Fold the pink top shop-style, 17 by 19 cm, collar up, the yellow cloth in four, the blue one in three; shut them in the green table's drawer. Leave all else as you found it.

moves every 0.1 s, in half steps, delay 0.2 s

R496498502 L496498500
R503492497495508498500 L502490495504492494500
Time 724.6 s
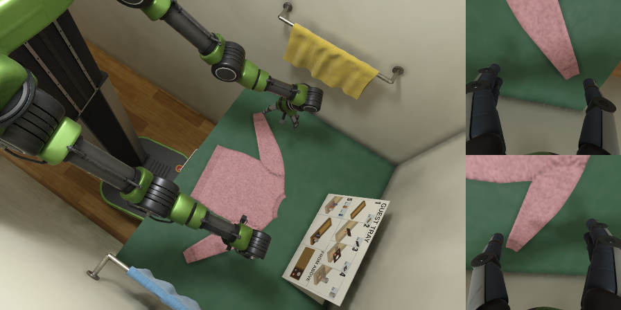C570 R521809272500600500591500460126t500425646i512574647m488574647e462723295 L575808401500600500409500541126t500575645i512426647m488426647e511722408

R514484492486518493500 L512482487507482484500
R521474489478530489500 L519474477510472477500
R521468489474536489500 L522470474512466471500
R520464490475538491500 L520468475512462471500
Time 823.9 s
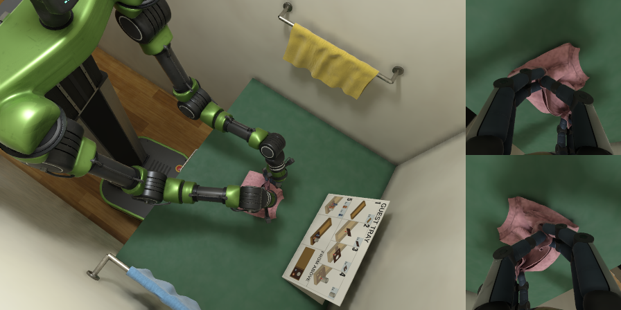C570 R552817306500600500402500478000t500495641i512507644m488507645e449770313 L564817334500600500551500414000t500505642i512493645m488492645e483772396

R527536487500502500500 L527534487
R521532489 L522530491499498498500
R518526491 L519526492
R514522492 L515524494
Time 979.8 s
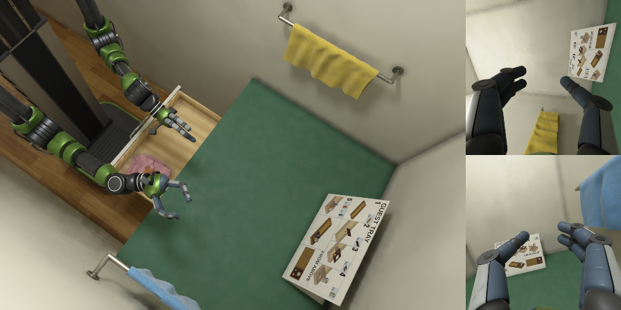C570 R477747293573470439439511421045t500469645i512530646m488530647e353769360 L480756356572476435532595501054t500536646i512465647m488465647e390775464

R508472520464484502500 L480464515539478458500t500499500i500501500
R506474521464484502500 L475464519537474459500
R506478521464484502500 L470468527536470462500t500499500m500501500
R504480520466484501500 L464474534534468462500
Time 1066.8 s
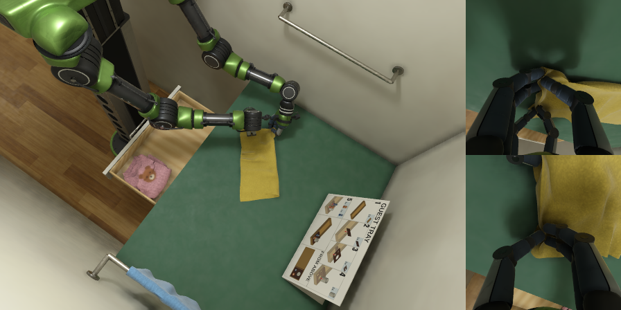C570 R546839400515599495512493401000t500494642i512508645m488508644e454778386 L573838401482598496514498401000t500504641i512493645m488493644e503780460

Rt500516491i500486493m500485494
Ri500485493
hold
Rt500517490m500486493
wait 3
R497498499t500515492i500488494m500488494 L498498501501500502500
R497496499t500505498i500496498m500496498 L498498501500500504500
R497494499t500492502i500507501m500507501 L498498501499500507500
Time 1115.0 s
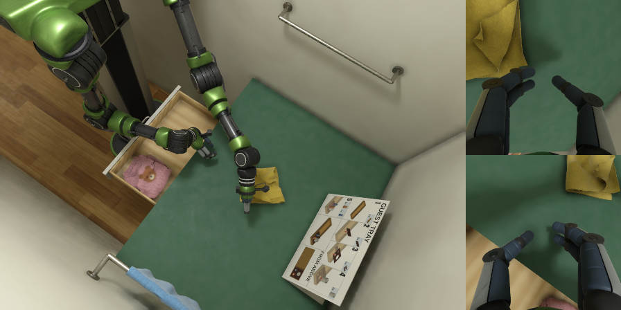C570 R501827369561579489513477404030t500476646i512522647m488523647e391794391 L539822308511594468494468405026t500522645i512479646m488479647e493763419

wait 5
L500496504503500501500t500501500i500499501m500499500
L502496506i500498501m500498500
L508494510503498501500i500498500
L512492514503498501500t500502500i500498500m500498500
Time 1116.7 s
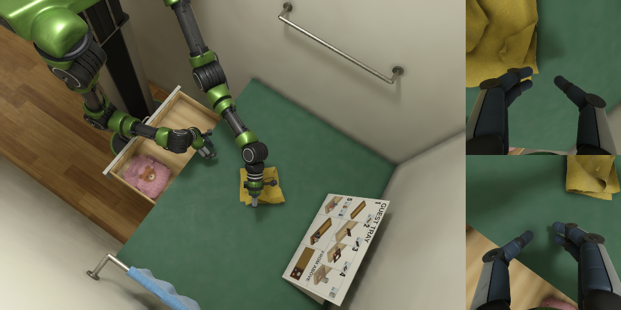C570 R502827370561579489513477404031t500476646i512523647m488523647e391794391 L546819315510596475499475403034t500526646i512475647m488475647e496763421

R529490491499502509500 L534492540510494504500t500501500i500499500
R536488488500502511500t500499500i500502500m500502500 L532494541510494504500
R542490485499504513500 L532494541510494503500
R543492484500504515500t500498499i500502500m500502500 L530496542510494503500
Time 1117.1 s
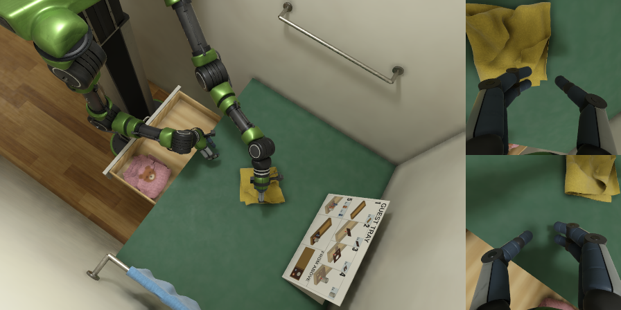C570 R505826368558581489513477404034t500474646i512525647m488525646e396794389 L552817321509598481503480402037t500528646i512474647m488473647e499763422

R545494484500504517500 L528496543510494503500
R545494484501504519500t500499500 L528498543508494503500
R545496484501504519500 L526498543509496505500
R543496483501504519500 L524500544509496505500
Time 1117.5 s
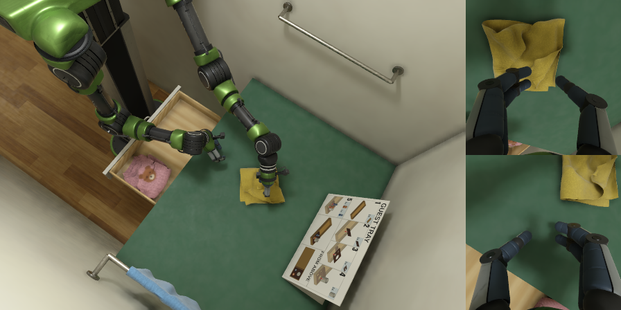C570 R512825366551585488513478403037t500473645i512526647m488526647e407794385 L557817328508599487507486401038t500528646i512473647m488473647e501763424

R543498483501504519500 L525502546
R542498481499502520500 L525504546506498504500
R544498480499502520500 L525508546506498504500
R542496481499504520500 L525510546508498503500
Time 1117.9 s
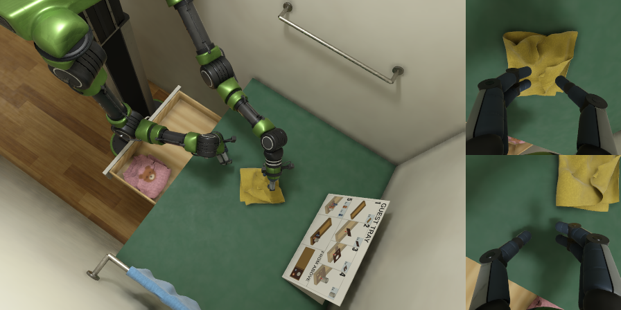C570 R518825363542590488513480403038t500472646i512527647m488527646e419793381 L561817334506599491509490401038t500528646i512473647m488473647e503763426

R542496481501504519500 L524512544508496503500
R542498481501504519500 L523514547508496503500
R542498481501504519500 L523514547506498504500
R542500481502504521500 L521516546506498504500
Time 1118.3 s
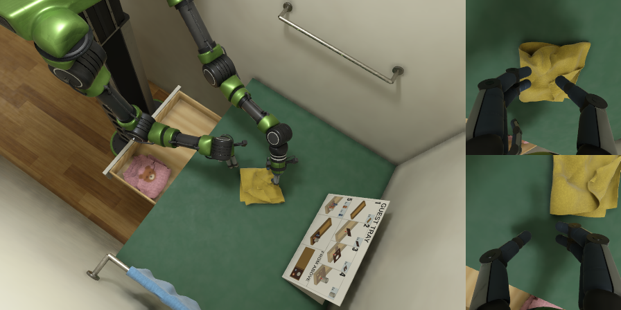C570 R526825359530594487514482403038t500472646i512527647m488527646e432789377 L566819342503600495511495401038t500528646i512473647m488473647e506764428

R540500482501504519500 L520516544506498504500
R537500480501502519500 L516516539506498504500
R532500483500502515500 L513512531505498502500
R526500485499502513500 L511508526
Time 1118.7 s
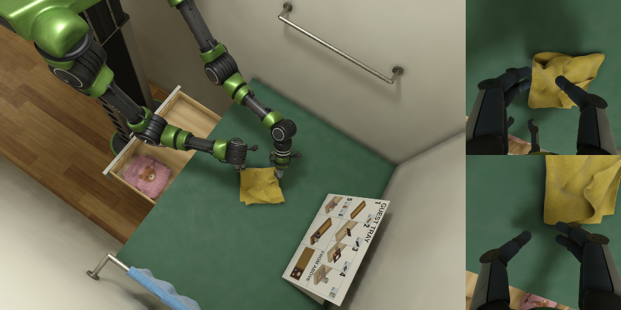C570 R533826355519597488513485402038t500472646i512527647m488527646e444784373 L570822350501600499513498401038t500528646i512473647m488473647e508765431

R518500491499502509500 L506506521
R512498493500502506500 L503504514503500501500
hold
hold
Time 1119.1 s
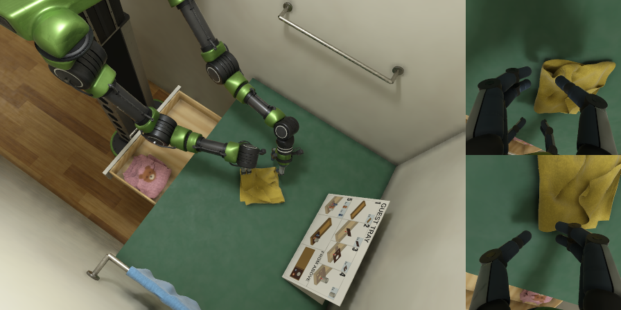C570 R538826353510599488513486402038t500472646i512527647m488527646e453779370 L572824354500600501513501401038t500528646i512473647m488473647e508765433

hold
hold
hold
R498500501t500498500i500502500m500502500 L498500501t500502500i500498500m500498500
R499502498t500496500i500504500m500504500 L497502499497500499500t500504500i500496500m500497500
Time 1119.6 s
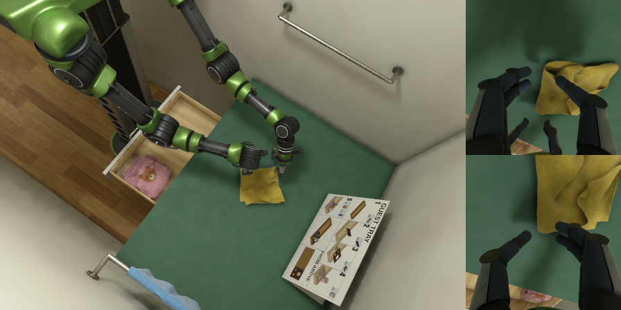C570 R538826352509599488513487402038t500472646i512527647m488527646e454778369 L573824355499600502513502401038t500528646i512473647m488473647e509765433

R500506494 L497506493t500503500
R500510489503500501500t500496500i500503500m500503500 L495510489495500498500t500503500i500497500m500497500
R499514487i500503500m500503500 L497514486493500499500t500503500i500497500m500497500
R499516487504500500500t500497500i500504500m500504500 L497518486493500499500t500503500i500497500m500496500
R499518487504500500500i500503500m500503500 L497520488493500499500t500503500i500497500
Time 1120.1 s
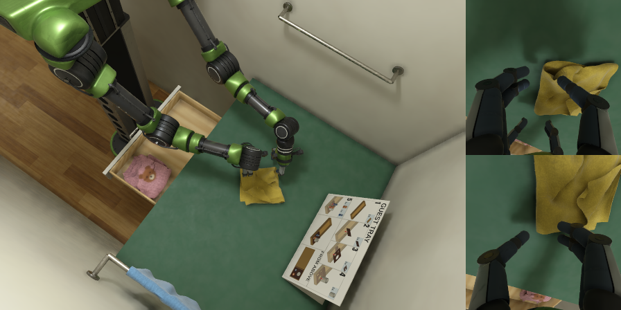C570 R539827351509599488513487402045t500469646i512530647m488530646e454777369 L573825354500600501513501401044t500531646i512470647m488470647e509765432

R500518489504500500500t500498500 L497520488493500499500
R500518494 L497520493493500499500
R499518498502500499500 L498522494493500499500
R498520501502500499500 L497522499
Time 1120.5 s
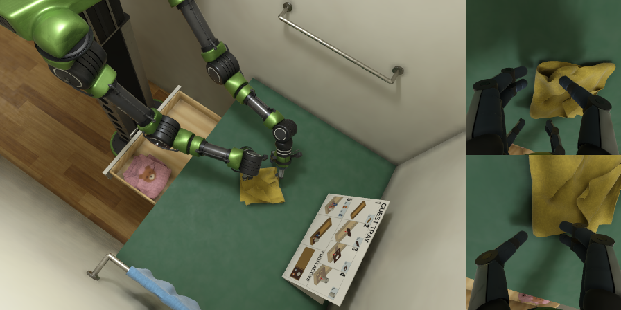C570 R539830349508599491513490401051t500466646i512534647m488534646e455776367 L573829351501600497513496401051t500535646i512467647m488467647e509764432

R498520501 L498524501
R498522501 L498524501
R498522501 L498524501
R498520501 L496524502
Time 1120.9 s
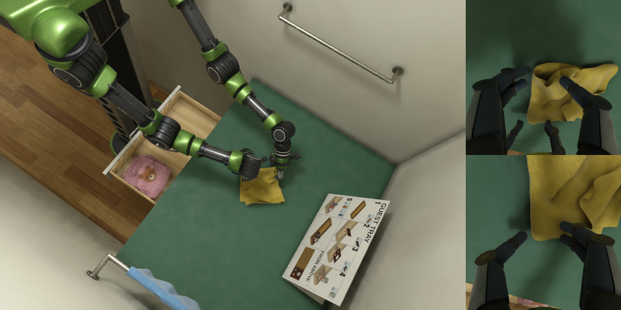C570 R539833348508599492513491401052t500465646i512534647m488534646e456776367 L573832350501600494513494401052t500535646i512466647m488466647e509765432

R498520501 L497522503
R498514501 L496516502
R496510502 L498510501
hold
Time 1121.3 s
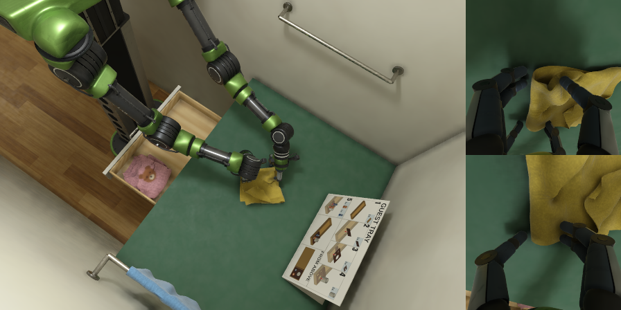C570 R539838348508599492513491401052t500465646i512534647m488534646e456776366 L572837350501600494513494401052t500535646i512466647m488466647e510763431

hold
R498504501
hold
Rt500499500
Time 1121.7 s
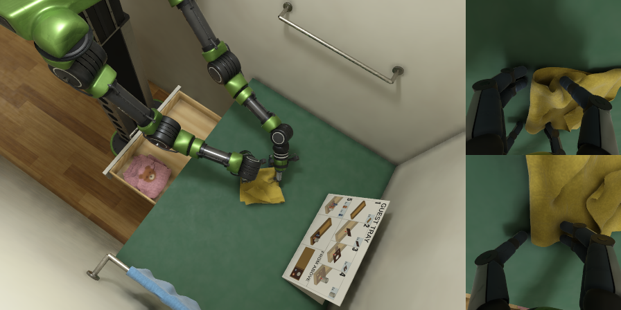C570 R539838348509599492513491401052t500466645i512534647m488534646e456776366 L572839350501600494513493401052t500535646i512466647m488466647e510762431

hold
Rt500502500i500498500m500499500 L499500503t500497500i500502500m500502500
R497502503t500506499i500495499m500496499 L497500503t500494499i500505499m500505499
Rt500513498i500490499m500491499 L498500505t500488497i500509498m500509498
Rt500521495i500484497m500484497 Lt500482495i500515497m500516497
R499502503497500499500t500520495i500485497m500484497 L498498505
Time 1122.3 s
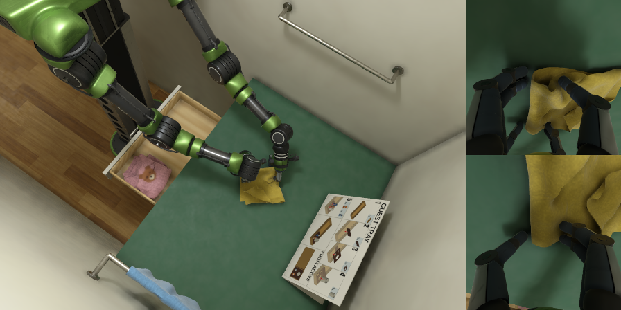C570 R539839348508599493513492401050t500466645i512533646m488533646e456776366 L572839350501600494513494401048t500533645i512468647m488467647e510762431

R497500503t500494502i500502501m500501501 L498498505498500501500t500506502i500497501m500497501
Rt500488504i500506502m500505502 Lt500509504i500494502m500494502
R497500503498502501500t500485505i500508503m500508503 L498496505m500494502
Rt500496502i500501501m500503502 Lt500501501i500499501m500499501
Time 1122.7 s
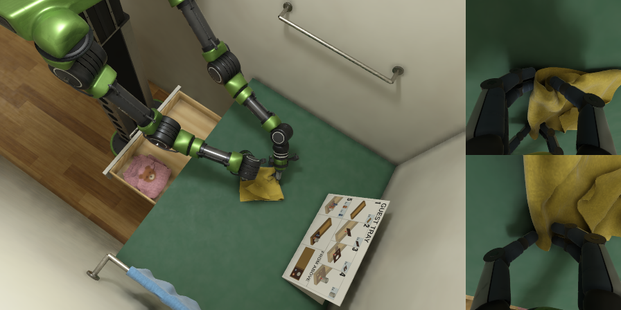C570 R539839349509599492513490401025t500480643i512522645m488522645e455776367 L572839351501600493513493401027t500522643i512478645m488477645e510763432

R498502505498500501500t500497502m500502502 L498498505t500494499i500504500m500504500
Rt500501500m500499500 L498500505t500487496i500510498m500510498
R498502505497500499500t500508498i500493498m500492498 L498500505497500499500t500498500i500502500m500503500
Rt500514495i500487497m500487496 L498498505t500497500i500503500m500503500
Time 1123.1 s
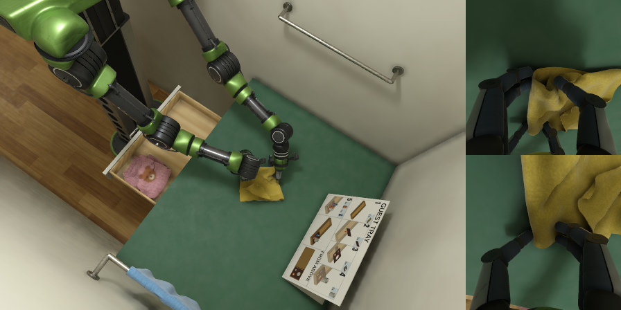C570 R539839349508599491513490401034t500475645i512526647m488526647e455776367 L572839351501600493513493401031t500524645i512476646m488476646e510764432

R499502503497500499500t500521491i500482494m500482494 L498498505t500490497i500508498m500508498
R499500503497500499500t500521491i500482494m500482494 L496498506t500480492i500516495m500516495
R497500503496500500500t500515494 Lt500480491i500516494m500516494
Ri500489497m500489497 Lt500486494i500513496m500513496
